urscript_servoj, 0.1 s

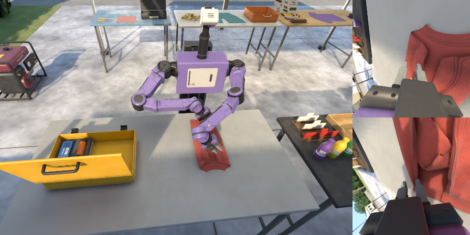R joints 68 41 90 131 -96 -59 104, 311 56 53, -2 64 -77, 2 -77 -64, 24. L joints 88 -11 71 45 -46 -139 108, 559 47 61, -1 63 -77, 2 -77 -63, 24. Torso joints 701. Base. Camera 1225 -284 999, -71 8 -70, 8 100 3
servoj([1.1809, 0.7075, 1.5669, 2.2867, -1.6676, -1.0256, 1.8192]) # right
rq_move(191) # right
servoj([1.5432, -0.1925, 1.2391, 0.7810, -0.8083, -2.4302, 1.8876]) # left
rq_move(189) # left
set_torso([0.701])
set_base([0.000, 0.000, 0.0000])

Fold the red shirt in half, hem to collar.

servoj([1.2495, 0.7695, 1.5929, 2.3421, -1.5583, -1.0655, 1.8171]) # right
rq_move(183) # right
servoj([1.5953, -0.2246, 1.2410, 0.7592, -0.7231, -2.4712, 1.9073]) # left
rq_move(181) # left
set_base([0.000, 0.000, -0.0004])
